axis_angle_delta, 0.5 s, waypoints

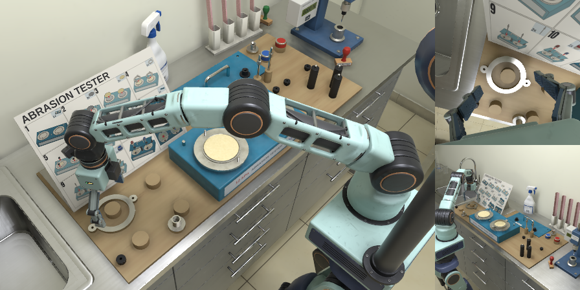R 520 457 72, -1 -1 -100, 57 -82 0, 128. Base. Camera -91 670 1002, 46 -46 -76, -70 -72 1

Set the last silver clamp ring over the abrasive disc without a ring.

position: -0.1 0.4 -4.9; rotation: 0.74 -0.63 0.23 0.8
base: 0.0 0.0 0.0
